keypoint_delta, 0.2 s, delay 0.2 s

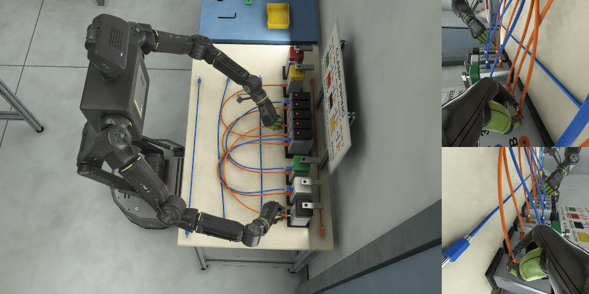R 221 1552 416, 76 65 3, -5 0 100, 2, tips 15 34 125, 16 58 126, 7 45 63, -10 43 56, -22 42 51. L 238 1552 816, 74 67 -6, 7 0 100, 2, tips 14 -35 125, 16 -58 126, 7 -45 63, -10 -43 56, -22 -42 51. Base. Camera 1607, -1 91 42, 100 1 0

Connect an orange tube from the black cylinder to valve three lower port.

R506500501500499502501499493t500512497i502487495m500500500r500500500l501500500 L507500500500500495501500504t502487496i502512496m500500500r500500500l500500500 B500500500
